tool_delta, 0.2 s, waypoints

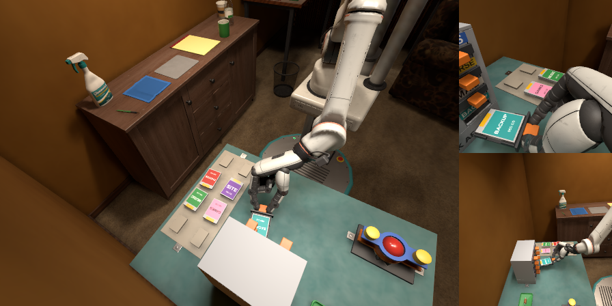R 61 647 300, -18 81 -56, -95 0 31, 7, tips 22 47 177, 22 85 178, 9 63 89, -14 60 80, -31 59 73. Base. Camera 719, -5 78 62, 100 7 0

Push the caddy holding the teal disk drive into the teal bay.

R500500500500500500493t503526491i504476491m500500500r500502499l501500500 B500500500
